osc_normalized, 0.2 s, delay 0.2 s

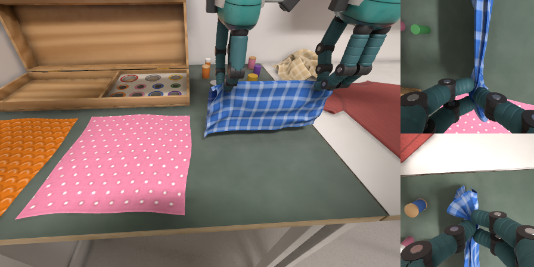R 473 -239 132, 10 -1 -99, -99 0 -10, 0, tips 0 0 145, 12 12 147, -12 13 146. L 483 -68 130, 10 1 -99, -99 -1 -10, 0, tips 0 14 144, 12 -1 144, -12 2 145. Base. Head -3 42. Camera 191 -5 266, 74 -4 -67, -5 -100 0

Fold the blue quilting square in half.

[0.069, -0.002, 0.012, -0.003, -0.030, 0.001, 0.99, 0.000, 0.000, 0.000, 0.000, 0.000, 0.000, 0.000, 0.000, 0.000, 0.061, -0.005, 0.011, -0.005, -0.042, 0.001, 0.99, 0.000, 0.000, 0.000, 0.000, 0.000, 0.000, 0.000, 0.000, 0.000, 0.000, 0.000, 0.000, 0.000, 0.000]
